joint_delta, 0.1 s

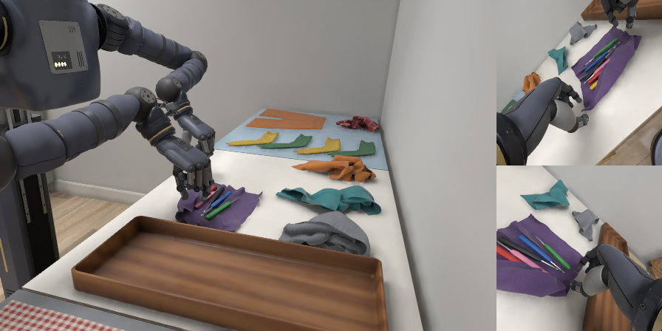R joints 50 33 -75 120 19 -90 77, 475 -74 63, 4 0 -100, 100 0 4, 15, tips 15 26 125, 15 69 126, 6 43 74, -10 40 66, -21 39 59. L joints 54 59 -91 139 15 -71 77, 386 152 51, 4 -1 -100, -97 24 -4, 16, tips 15 -26 124, 15 -70 126, 6 -43 74, -10 -40 66, -22 -39 60. Torso joints 658. Base. Camera 781 -744 401, -25 91 -34, 96 28 4

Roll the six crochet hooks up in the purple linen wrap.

R496497497502494496505498t500501500i500498500m500500500r500500500l500500500 L498499500496499501501499t500498500i500502499m500500500r500500500l500500500 B500500500
